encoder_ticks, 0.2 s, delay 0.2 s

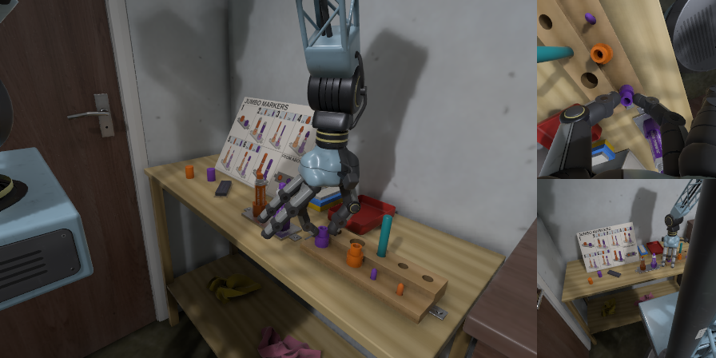R joints 40 36 31 122 -36 31 -129, 588 -135 865, 0 0 -100, -84 55 0, 18, tips 0 -22 176, 30 125 157, 0 20 178, -30 125 156. Torso joints 497. Camera 134 -455 1179, 63 69 -36, 74 -67 1
2503,2461,2399,3431,1640,2402,579,18,0,-22,176,30,125,157,0,20,178,-30,125,156,497

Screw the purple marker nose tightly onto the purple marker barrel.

2505,2459,2402,3431,1642,2405,577,0,0,-8,171,30,118,163,0,-2,169,-30,118,162,497
